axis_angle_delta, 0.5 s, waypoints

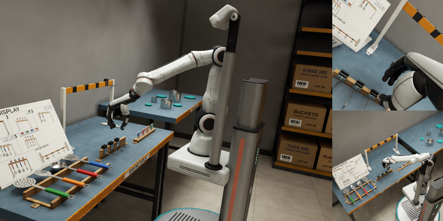R 473 244 137, 0 -2 -100, 99 16 -1, 36, tips 21 38 176, 34 95 178, 9 95 178, -14 57 94, -31 55 84. Base. Camera -425 1429 595, 45 -86 -23, -87 -48 10

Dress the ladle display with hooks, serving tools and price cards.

position: -0.3 0.5 -3.8; rotation: 0.92 0.40 0.00 0.6; gripper: 3.6; thumb: 0.0 0.0 0.0; index: 0.0 0.0 0.0; middle: 0.0 0.0 0.0; ring: 0.0 0.0 0.0; little: 0.0 0.0 0.0
base: 0.0 0.0 0.0
